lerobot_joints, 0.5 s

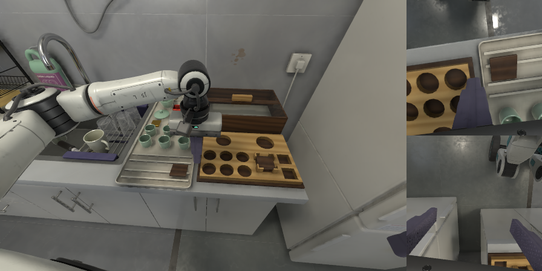R joints 6 109 19 135 121 -93 48, 270 -320 1000, 0 0 -100, 0 100 0, 128. L joints 82 30 -78 101 -95 99 -101, 446 110 878, 0 0 -100, -17 99 0, 0. Torso joints 301. Base. Camera 150 19 1274, 70 17 -69, 23 -97 0
{"right_j1.pos": 5.8, "right_j2.pos": 109.1, "right_j3.pos": 18.7, "right_j4.pos": 135.4, "right_j5.pos": 120.8, "right_j6.pos": -92.7, "right_j7.pos": 48.4, "right_grip.pos": 100, "left_j1.pos": 82.0, "left_j2.pos": 30.4, "left_j3.pos": -77.9, "left_j4.pos": 101.3, "left_j5.pos": -95.1, "left_j6.pos": 99.2, "left_j7.pos": -100.7, "left_grip.pos": 0, "t1.pos": 300.7, "forward.pos": 0.0, "left.pos": 0.0, "turn_left.pos": 0.0}

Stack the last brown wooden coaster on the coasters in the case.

{"right_j1.pos": 5.8, "right_j2.pos": 109.2, "right_j3.pos": 18.7, "right_j4.pos": 135.3, "right_j5.pos": 120.8, "right_j6.pos": -92.7, "right_j7.pos": 48.4, "right_grip.pos": 100, "left_j1.pos": 79.8, "left_j2.pos": 34.2, "left_j3.pos": -77.3, "left_j4.pos": 97.3, "left_j5.pos": -90.9, "left_j6.pos": 100.0, "left_j7.pos": -107.8, "left_grip.pos": 31, "t1.pos": 300.7, "forward.pos": 0.0, "left.pos": 0.0, "turn_left.pos": 0.0}
